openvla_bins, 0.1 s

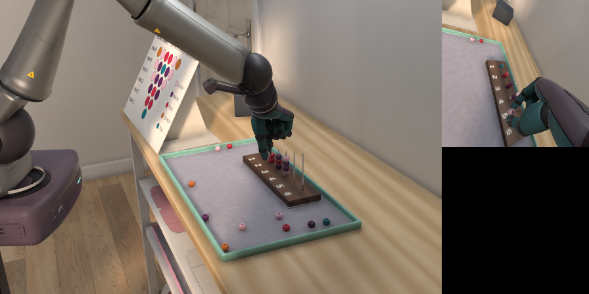R 101 10 1203, 5 92 39, 40 -37 84, 3, tips 15 34 124, 16 60 125, 7 45 63, -10 41 57, -22 42 51. Camera 598, -5 -92 -39

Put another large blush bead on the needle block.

140 125 131 128 135 130 0 128 128 128 128 128 128 128 128 128 127 129 127 128 128 128
